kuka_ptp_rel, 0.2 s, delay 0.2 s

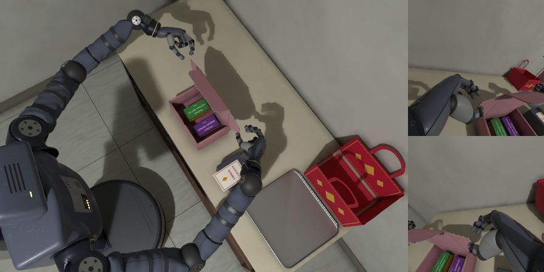R joints 53 22 -29 75 71 -57 39, 698 -64 984, -3 85 -53, 100 3 0, 24, tips 15 28 124, 24 66 125, 6 67 125, -10 40 66, -21 39 60. L joints 53 46 -26 63 102 -63 14, 679 323 986, 4 -85 -53, -100 -4 -2, 24, tips 15 -27 124, 24 -66 125, 6 -66 125, -10 -40 66, -21 -39 60. Torso joints 626. Base. Camera 386 -314 2054, 16 27 -95, 86 -50 0

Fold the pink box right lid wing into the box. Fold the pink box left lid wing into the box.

R: PTP_REL {A1 -1.27, A2 -1.57, A3 -0.95, A4 0.64, A5 -2.10, A6 2.16, A7 0.76}
R: GRIP(14.8)
R: SET_middle({middle_x 0.0, middle_y -1.0, middle_z 0.1})
L: PTP_REL {A1 -0.68, A2 -1.35, A3 -0.92, A4 1.05, A5 -1.47, A6 1.73, A7 1.27}
L: GRIP(14.1)
L: SET_index({index_x 0.1, index_y 2.1, index_z 0.1})
L: SET_middle({middle_x 0.0, middle_y 1.9, middle_z 0.0})
